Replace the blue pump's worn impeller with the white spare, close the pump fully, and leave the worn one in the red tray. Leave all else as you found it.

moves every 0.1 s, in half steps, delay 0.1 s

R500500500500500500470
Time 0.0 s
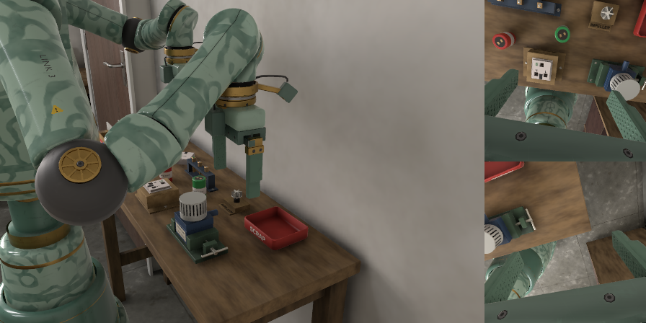C523 R496573399501600500544500410110e455548347 L465572481501600501544500410110e426530542

R491500516 L492498513
R478502542 L478496535
R466504567 L466496557
R458506584 L458496570e448500558
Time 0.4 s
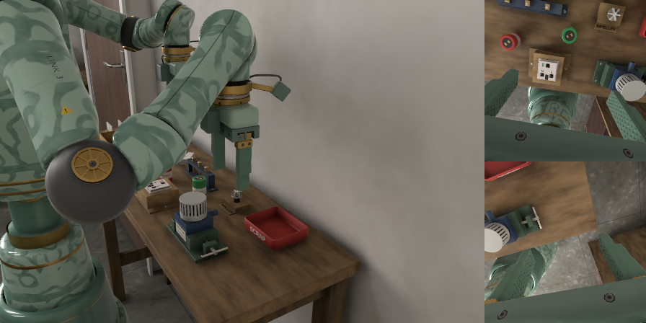C523 R492574405501600500544500410080e456549349 L462571486501600501544500410110e424529546

R456510588 L454496575e437502560
R456514588 L454496578e434496560
R455522589 L454494578e430494558
R456532588501500502500 L454494578e424492552
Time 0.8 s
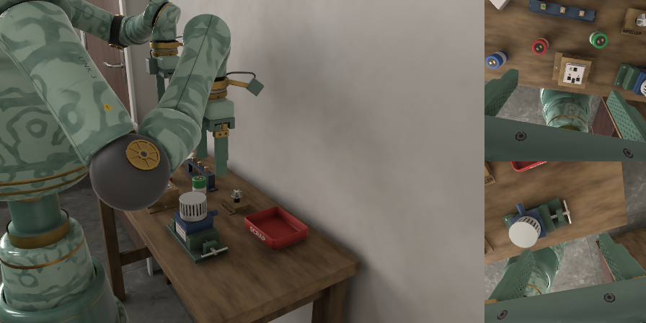C523 R483576424501600500544499410080e464551359 L452570503501600500544500410110e411529560

R459546579 L454496578e421490547
R466562567 L456496577e417488542
R476570546e432560549 L459496567e424488535
R487568523e418554537 L465496555e435488525
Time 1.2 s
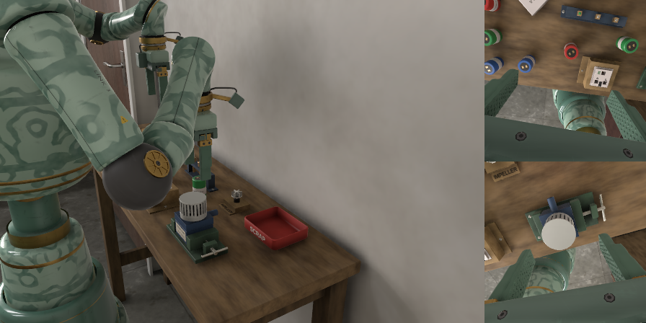C523 R475588440500600500544500410080e462559374 L442570521501600500544500410110e393527570

R493550507e437536521 L477496537
Re470514509 L490498514
R499504498 L498500501502500499500
L502500499
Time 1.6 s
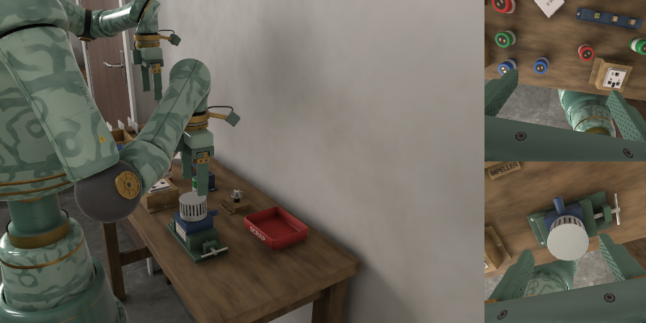C523 R474596442500600500544500410080e450567379 L438569527501600500544500410110e383525574

R500500500
R498512497
R494532492e448520509
R493546493e426526519
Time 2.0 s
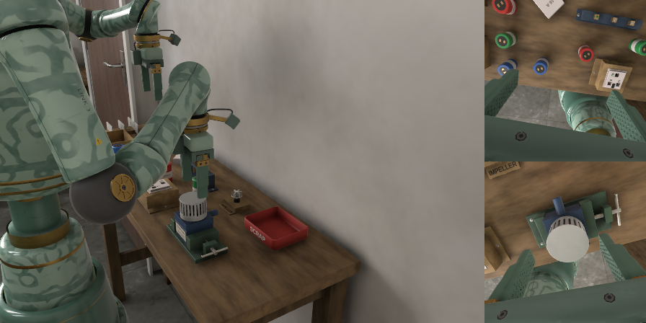C523 R474599442500600500544500410080e448568379 L438569527501600501544500410110e383525574

R495550496e424524528
R497542499e440516526
R499528498e464508518
R501516497
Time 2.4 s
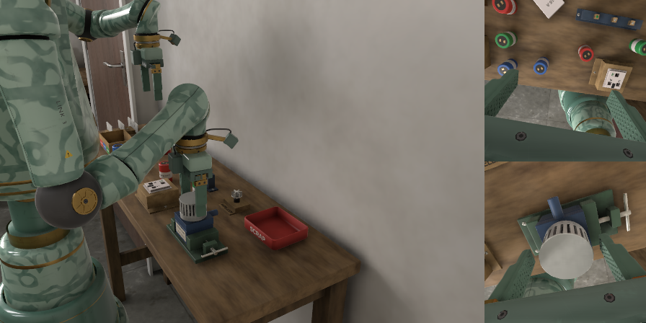C523 R473608441500600500544500410080e433573384 L438569527501600501544500410110e383525574

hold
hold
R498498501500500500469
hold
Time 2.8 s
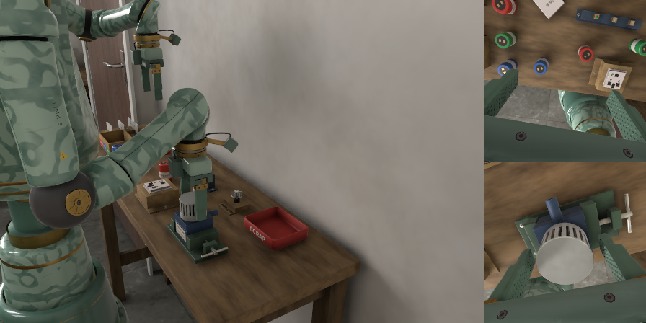C523 R473610441500600500544500410080e430573385 L438569527501600501544500410110e383525574

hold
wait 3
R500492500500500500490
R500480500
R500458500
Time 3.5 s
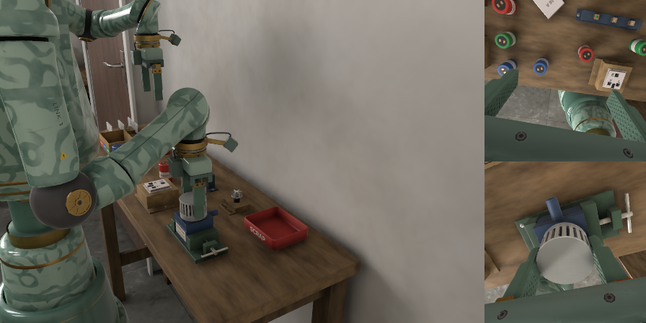C523 R473609441500600500544500410057e430573385 L439569527501600501544500410110e383525574

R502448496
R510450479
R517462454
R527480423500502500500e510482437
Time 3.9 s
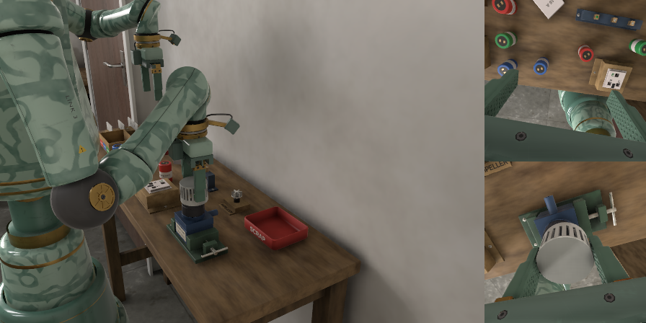C523 R474598438500600500544500410058e441571380 L438569527501600501544500410110e383525574

R536496400e482484432
R539510394
R539522394498502501500
R535542399
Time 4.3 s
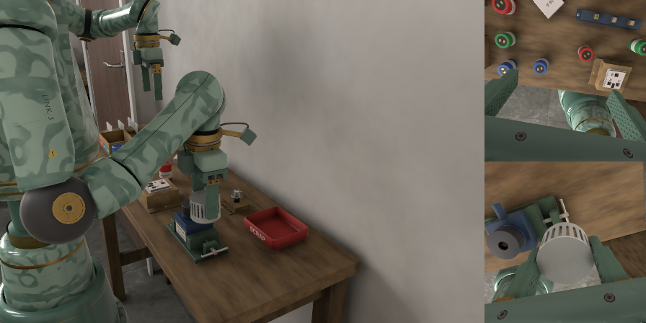C523 R482598416500600501543501410057e437568366 L438569527501600501544500410110e383525574

R530560414
R519580443
R508590473e443526573
R500578493e453522581
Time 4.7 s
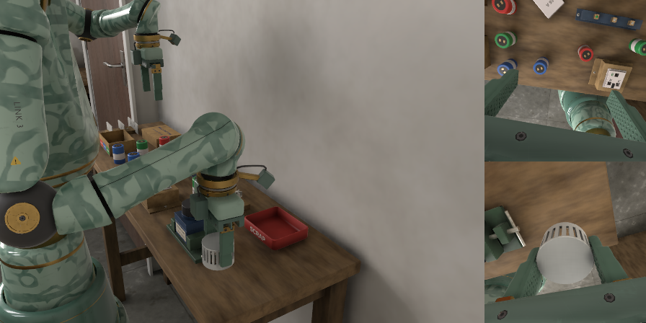C523 R488613400499600501543501409057e425570368 L438569527501600501544500410110e383525574

R496558501
R498540501
R498526501
R498512501
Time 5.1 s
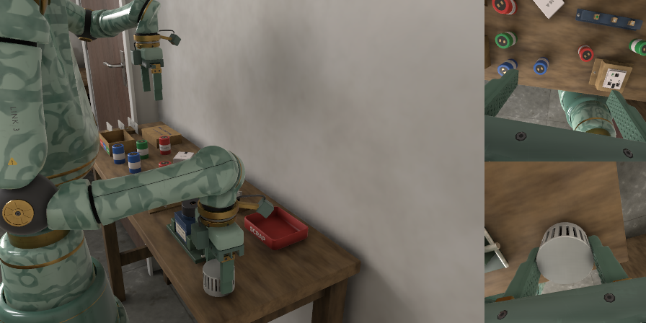C523 R488625400500600500542500409057e418573381 L438569527501600501544500410110e383525574

hold
hold
hold
R498502501500500500517
R500500500
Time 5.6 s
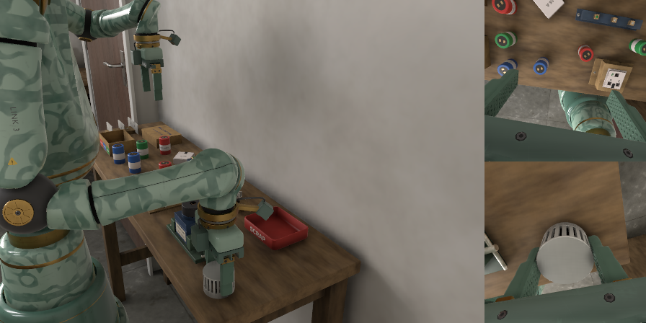C523 R488625400500600500542500409057e418573382 L438569527501600501544500410110e383525574

hold
hold
hold
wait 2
R498468501
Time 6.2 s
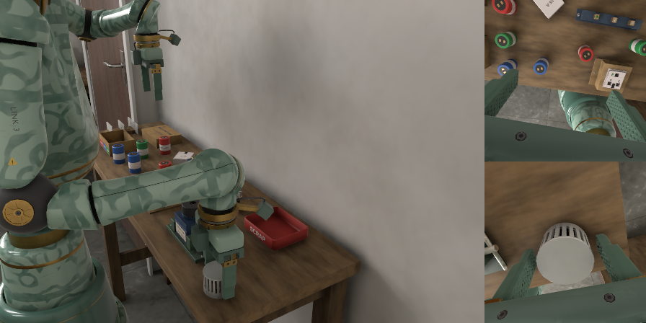C523 R488625400500600500542500409074e418573382 L438569527501600501544500410110e383525574

R498434501e516494460
R496418508e529490446
R493416522500502500500e540486448
R483426550500504500500e546488464
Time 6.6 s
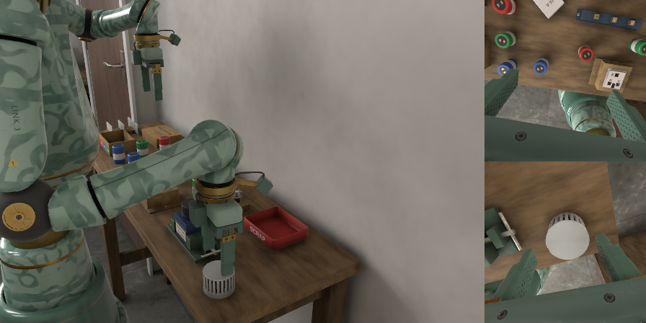C523 R487611401501600500542500409074e421572375 L438569527501600501544500410110e383525574

R473442574501504502500e548492484
R467458590501504502500e547496504
R464474595501506502500e544500521
R461488599501506502500
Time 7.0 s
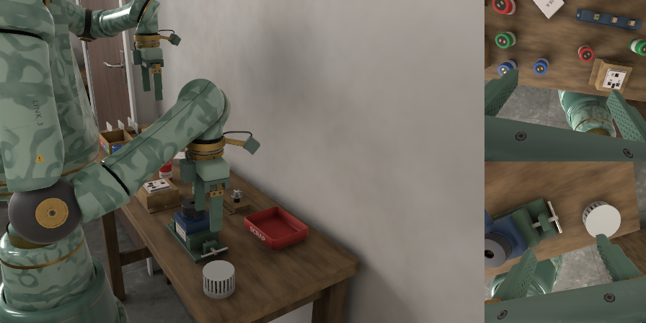C523 R482600418501600499539499408074e431570371 L438569527501600501544500410110e383525574

R464496600
R468508588502504499500
R473520570502506499500e477514562
R484534540
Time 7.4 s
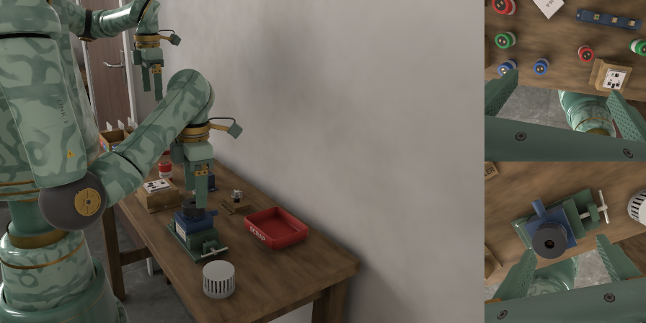C523 R474601438501600499536499407074e435572381 L438569527501600501544500410110e383525574

R495542513501502502500
R498536501
R499524498
R499512498
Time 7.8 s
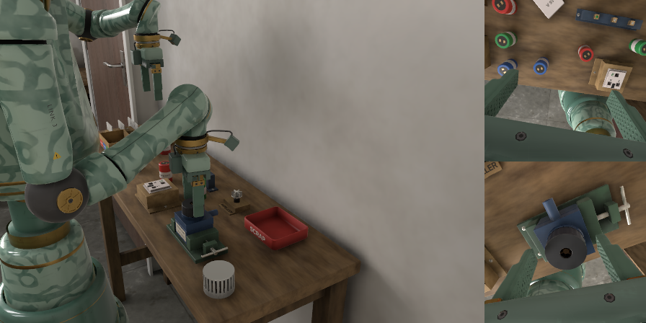C523 R473609441499600500534500406074e426574391 L438569527501600501544500410110e383525574

R498504501
hold
R500500500500502500466
hold
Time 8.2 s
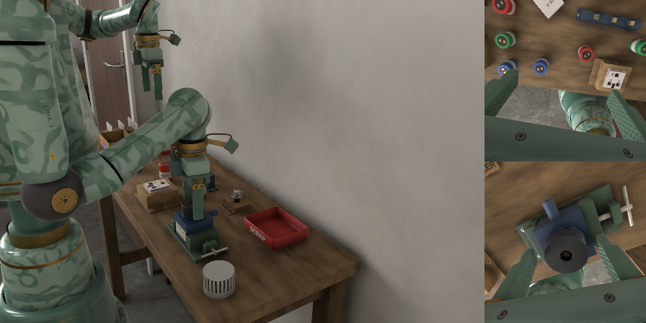C523 R473610441500600500534500406074e423574392 L438569527501600501544500410110e383525574

hold
R498498501
hold
hold
R500498500500476500490
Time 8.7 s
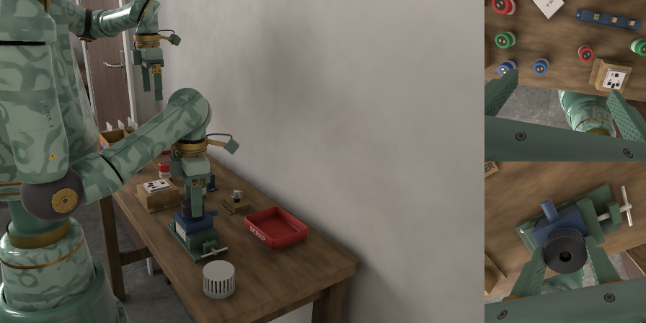C523 R473610441500600500533500406047e423574392 L438569527501600501544500410110e383525574

R500498500500450500500e527496472
R500498500502426499500
R500498500501406502500e550492456
R500498500501396502500
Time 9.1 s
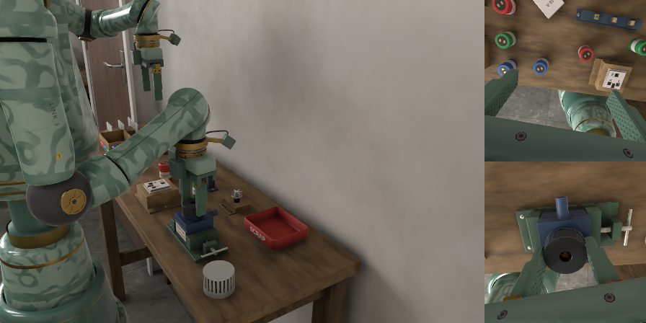C523 R473610441500600500563499422047e428574388 L438569527501600501544500410110e383525574

R500498500501396502500e552484459
R500498500501398502500
R500498500501398502500
R500498500501396502500e524492486
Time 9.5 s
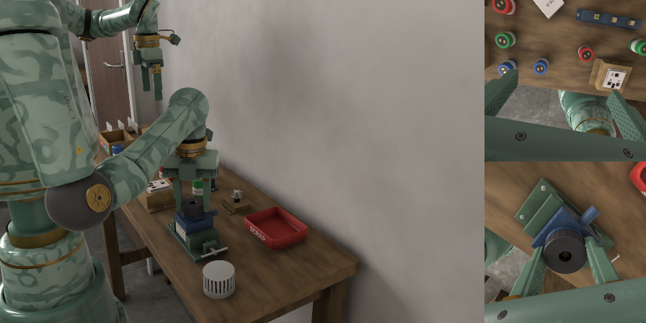C523 R473610441501600500600499501047e439571379 L438569527501600501544500410110e383525574

R500498500499398503500e509498496
R500498500499398503500e503500501
R502498499499396503500e504498499
R502498499499398503500e503498501
